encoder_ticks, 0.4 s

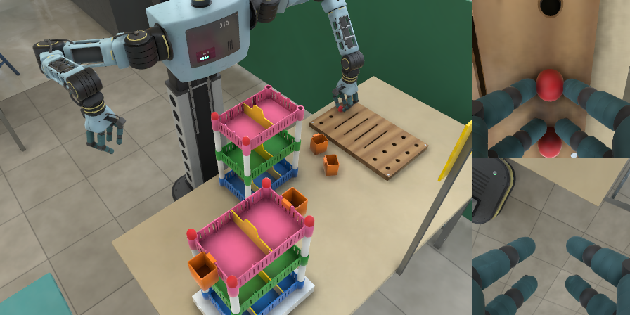R joints 92 125 -77 135 100 -101 68, 234 -447 326, 0 0 -100, 55 -84 0, 23, tips 19 -20 131, 19 20 131, -19 20 131, -19 -20 131. L joints 71 95 -119 99 83 -42 12, 267 518 19, 0 0 -100, -99 -10 0, 18, tips 19 16 131, 19 -18 131, -19 -12 130, -19 11 130. Torso joints 734. Base. Camera 1152 -543 1144, -59 34 -74, 54 84 -5
3095,3469,1173,3583,3186,897,2817,23,19,-20,131,19,20,131,-19,20,131,-19,-20,131,2854,3134,690,3172,2989,1571,2184,18,19,16,131,19,-18,131,-19,-12,130,-19,11,130,734,0,0,2048

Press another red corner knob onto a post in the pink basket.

3095,3468,1174,3583,3186,897,2817,24,19,-20,131,19,20,131,-19,20,131,-19,-20,131,2854,3133,690,3171,2989,1571,2184,1,19,-11,117,19,20,107,-19,20,109,-19,-21,109,734,0,0,2048
